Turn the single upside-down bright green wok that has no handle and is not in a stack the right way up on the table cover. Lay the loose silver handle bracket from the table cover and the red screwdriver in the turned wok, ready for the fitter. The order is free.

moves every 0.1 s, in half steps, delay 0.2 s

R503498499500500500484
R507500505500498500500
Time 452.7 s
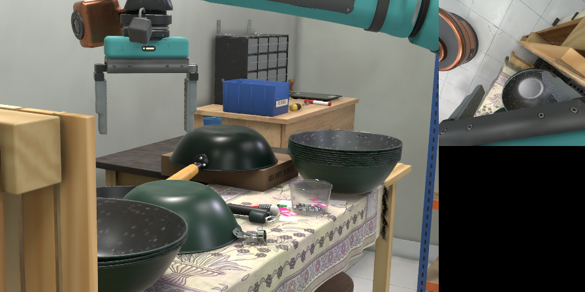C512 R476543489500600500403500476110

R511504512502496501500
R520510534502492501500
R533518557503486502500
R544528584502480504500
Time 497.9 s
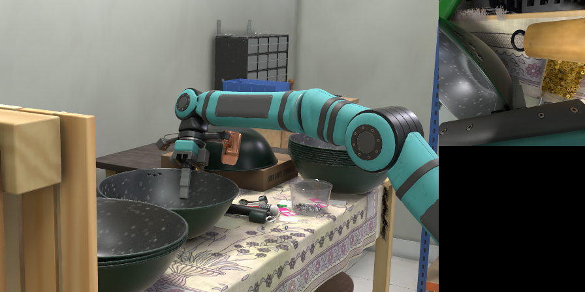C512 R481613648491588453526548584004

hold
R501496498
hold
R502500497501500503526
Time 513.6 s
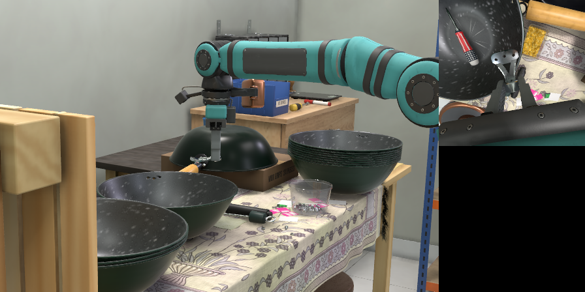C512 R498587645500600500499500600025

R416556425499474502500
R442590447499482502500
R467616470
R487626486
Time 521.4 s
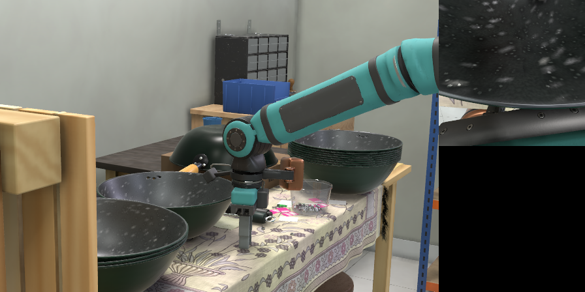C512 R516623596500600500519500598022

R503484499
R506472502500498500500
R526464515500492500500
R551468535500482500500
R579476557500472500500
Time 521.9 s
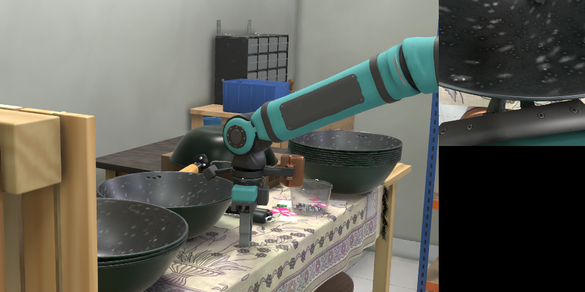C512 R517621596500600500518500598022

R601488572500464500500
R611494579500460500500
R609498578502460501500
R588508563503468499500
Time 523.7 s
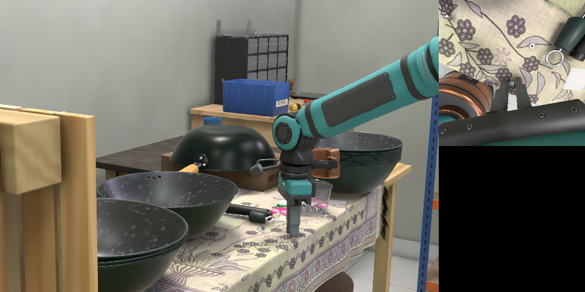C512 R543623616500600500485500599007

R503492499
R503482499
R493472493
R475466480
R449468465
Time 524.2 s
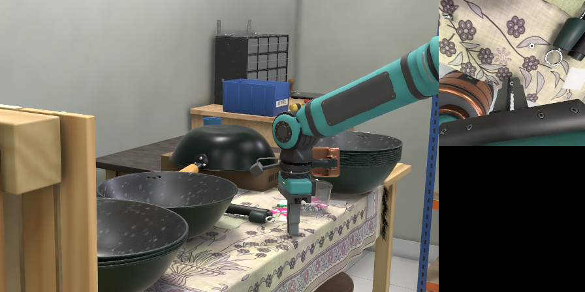C512 R543622616500600500485500599008

R426478449
R413488440
R413496440
R428502450
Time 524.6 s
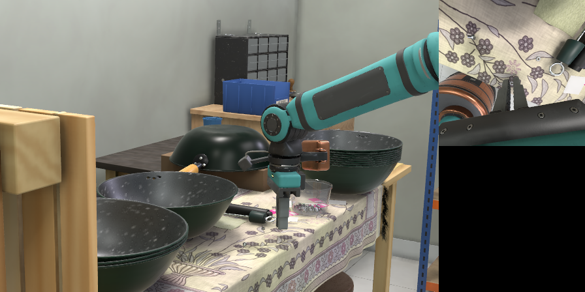C512 R535617611500600500485500599008

R450514463
R472524478
R486528488
R496524495
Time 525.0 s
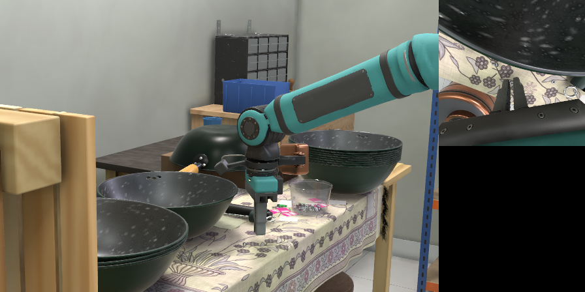C512 R524619603500600500485500599008

hold
hold
hold
hold
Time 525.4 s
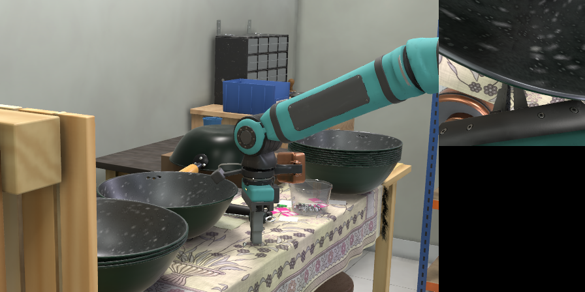C512 R522623602500600500485500599008

R503496499500500500510
hold
hold
hold
R501492498
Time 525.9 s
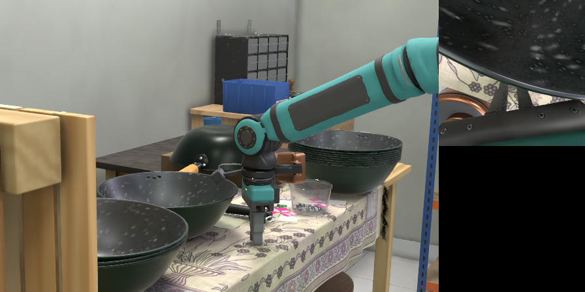C512 R523623602500600500485500599018

R501482498
R501462498
R504438498
R512414494
R525396485
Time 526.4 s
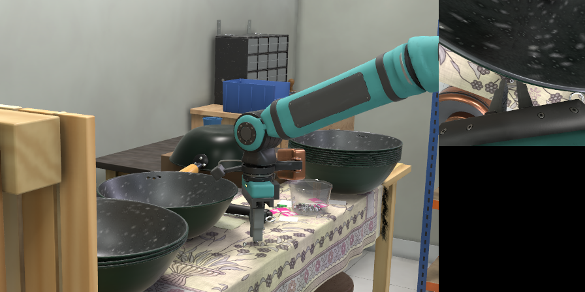C512 R522620602500600500485500599018

R538386477502500501540
R549384471502500501540
R553390469500500500540
R550400469500500500540
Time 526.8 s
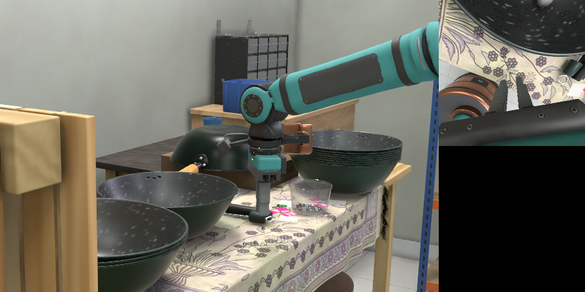C512 R526604600500600500485500599027

R543418474500500500540
R531440480500500500521
R521462488
R512480494
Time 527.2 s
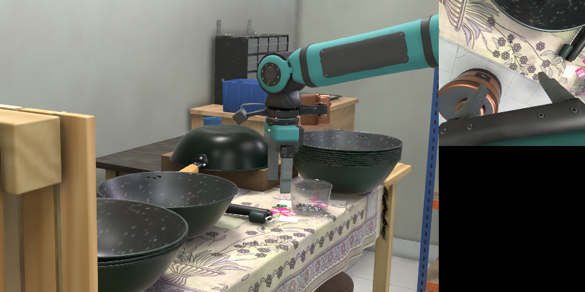C512 R534588596500600501485499599099

hold
hold
hold
hold
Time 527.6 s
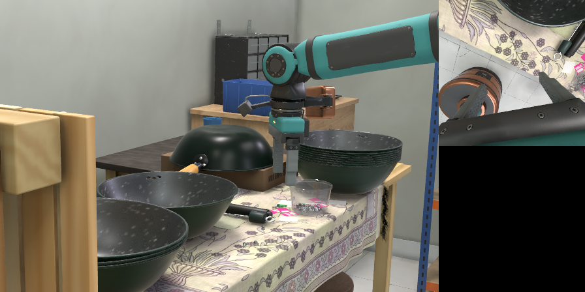C512 R535585595500600500485500599099

hold
hold
hold
hold
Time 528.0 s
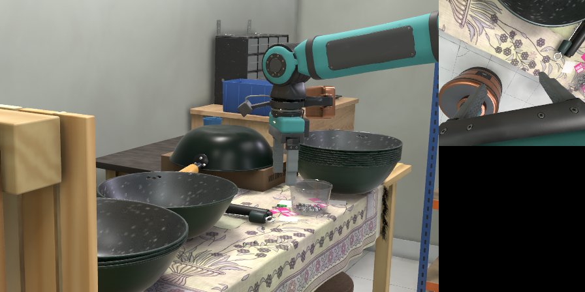C512 R535585595500600500485500599099

hold
hold
hold
hold
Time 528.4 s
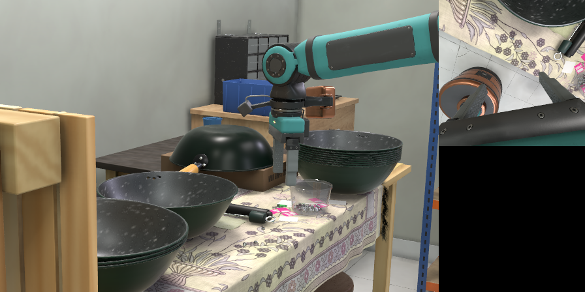C512 R535585595500600500485500599099

done
